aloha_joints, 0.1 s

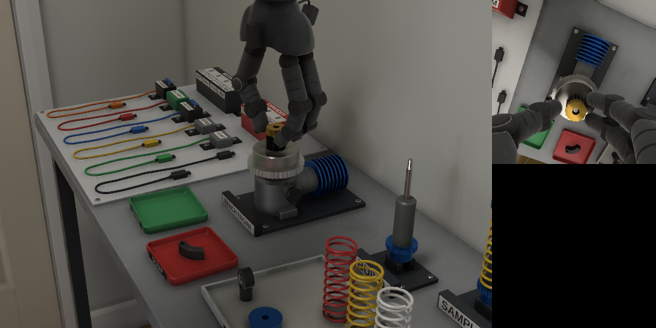R joints 151 -13 -127 102 -23 47 -93, 570 283 138, 0 0 -100, 62 -78 0, 31, tips 0 -27 177, 15 26 178, -15 26 178. Torso joints 454. Camera 421 -615 529, 11 89 -45, 99 -12 -1
[2.643, -0.231, -2.213, 1.785, -0.402, 0.825, -1.623, 0.20, 0.000, -0.027, 0.177, 0.015, 0.026, 0.178, -0.015, 0.026, 0.178, 0.454]

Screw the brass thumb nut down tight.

[2.648, -0.231, -2.213, 1.791, -0.399, 0.819, -1.995, 0.20, 0.000, -0.027, 0.177, 0.015, 0.026, 0.178, -0.015, 0.026, 0.178, 0.453]
